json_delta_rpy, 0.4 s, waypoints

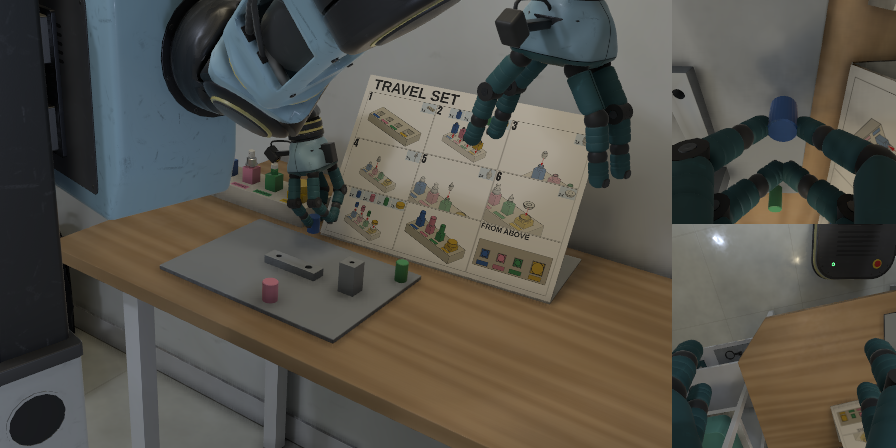R 259 -398 1137, 0 0 -100, 0 100 0, 112, tips 19 -66 131, 19 66 131, -19 66 131, -19 -66 131. L 482 120 828, 6 -29 -96, 98 22 0, 14, tips 18 14 130, 19 -16 130, -19 -5 128, -19 4 127. Base. Camera -348 -750 1350, 64 65 -41, 73 -68 6

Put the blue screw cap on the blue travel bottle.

{"right": {"position": {"x": 0.2, "y": -0.1, "z": -0.1}, "rotation": {"roll": 0.0, "pitch": -0.1, "yaw": 0.0}}, "left": {"position": {"x": 3.7, "y": 16.1, "z": 6.2}, "rotation": {"roll": 0.0, "pitch": 0.1, "yaw": 2.5}, "grip": 0.00, "thumb": {"thumb_x": 0.0, "thumb_y": -21.0, "thumb_z": -10.0}, "index": {"index_x": 0.0, "index_y": 35.1, "index_z": -21.0}, "middle": {"middle_x": 0.0, "middle_y": 25.0, "middle_z": -17.0}, "ring": {"ring_x": 0.0, "ring_y": -25.0, "ring_z": -17.0}}}
